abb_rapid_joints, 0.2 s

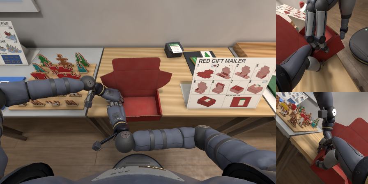R joints 30 10 -90 111 -30 -80 74, 374 129 875, 42 17 -89, 82 34 45, 53, tips 15 14 124, 21 80 125, 3 83 124, -13 80 122, -27 83 109. L joints 69 46 -103 94 -73 38 120, 456 135 819, 0 0 -100, 0 100 0, 3, tips 15 -46 121, 19 -65 124, 4 -65 124, -12 -64 121, -28 -64 109. Torso joints 749. Base. Head 0 56. Camera 120 0 1449, 57 0 -82, 0 -100 0
T_ROB_R: MoveAbsJ [30.3,9.8,-90.3,111.3,-30.4,-80.1,73.9], vmax, fine, tool0;
T_ROB_R: g_MoveTo 52.9;
T_ROB_R: Set_thumb [15.1,13.6,123.9];
T_ROB_R: Set_index [20.9,80.2,125.2];
T_ROB_R: Set_middle [3.2,82.9,123.9];
T_ROB_R: Set_ring [-12.8,80.4,121.6];
T_ROB_R: Set_little [-27.3,82.7,109.2];
T_ROB_L: MoveAbsJ [68.8,46.2,-103.1,93.9,-72.9,37.8,120.3], vmax, fine, tool0;
T_ROB_L: g_MoveTo 3.2;
T_ROB_L: Set_thumb [15.2,-46.4,120.9];
T_ROB_L: Set_index [19.1,-64.5,124.2];
T_ROB_L: Set_middle [4.0,-64.6,124.1];
T_ROB_L: Set_ring [-12.1,-64.2,120.8];
T_ROB_L: Set_little [-27.6,-64.1,108.6];
Set_torso [749.0];
Set_base [0.0,0.0,0.0];
Set_head [0.0,55.5];

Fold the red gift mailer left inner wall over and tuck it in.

T_ROB_R: MoveAbsJ [30.3,10.0,-89.9,109.9,-28.8,-79.3,74.1], vmax, fine, tool0;
T_ROB_R: g_MoveTo 37.9;
T_ROB_R: Set_thumb [15.1,15.5,124.9];
T_ROB_R: Set_middle [3.3,77.8,126.9];
T_ROB_R: Set_ring [-12.7,80.5,121.6];
T_ROB_L: MoveAbsJ [69.0,46.3,-102.9,94.1,-72.6,38.0,120.2], vmax, fine, tool0;
T_ROB_L: g_MoveTo 0.1;
T_ROB_L: Set_thumb [17.9,-68.0,110.1];
T_ROB_L: Set_index [19.5,-46.2,118.2];
T_ROB_L: Set_middle [4.4,-56.2,121.3];
T_ROB_L: Set_ring [-12.5,-59.8,119.6];
T_ROB_L: Set_little [-27.5,-62.4,108.7];
